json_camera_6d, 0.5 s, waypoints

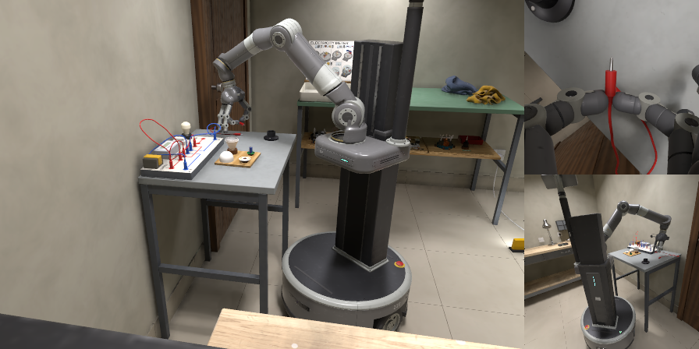R -108 -248 1927, 24 92 31, -82 36 -45, 4, tips 0 -16 158, 30 96 175, 0 11 160, -30 95 176. Base. Camera 1396, -1 -92 -39
{"arm": {"position": [-0.108, -0.248, 1.927], "rotation": [0.529, 0.150, -0.835, -0.815, 0.363, -0.451], "gripper": 0.004, "thumb": [0.000, -0.016, 0.158], "index": [0.030, 0.096, 0.175], "middle": [0.000, 0.011, 0.160], "ring": [-0.030, 0.095, 0.176]}, "base": [0.000, 0.000, 0.000]}

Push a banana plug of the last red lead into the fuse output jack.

{"arm": {"position": [-0.102, -0.229, 1.883], "rotation": [-0.186, 0.391, -0.901, -0.943, 0.185, 0.275], "gripper": 0.000, "thumb": [0.000, -0.006, 0.152], "index": [0.030, 0.095, 0.176], "middle": [0.000, -0.002, 0.153], "ring": [-0.030, 0.095, 0.176]}, "base": [0.000, 0.000, 0.000]}
